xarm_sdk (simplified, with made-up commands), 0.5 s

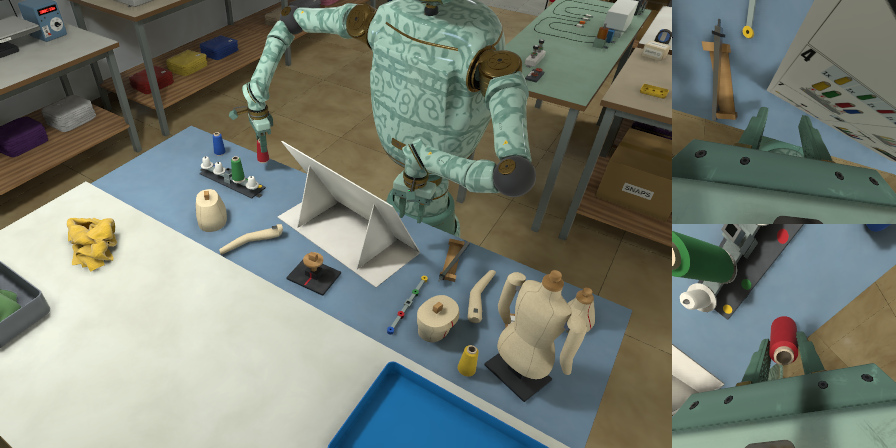R 341 -470 103, 0 0 -100, -34 -94 0, 36. L 274 172 137, 0 1 -100, 34 -94 0, 44. Base. Camera 1227 891 1135, -51 -56 -66, -74 68 0
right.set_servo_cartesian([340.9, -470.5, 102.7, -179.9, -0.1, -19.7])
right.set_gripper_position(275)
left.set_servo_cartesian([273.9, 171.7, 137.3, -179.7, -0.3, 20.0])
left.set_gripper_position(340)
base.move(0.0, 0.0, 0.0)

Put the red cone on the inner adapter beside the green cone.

right.set_servo_cartesian([432.2, -509.5, 149.8, -180.0, -0.1, -19.2])
right.set_gripper_position(200)
left.set_servo_cartesian([274.2, 171.7, 137.2, -179.7, -0.3, 20.0])
base.move(0.0, -0.1, 0.0)
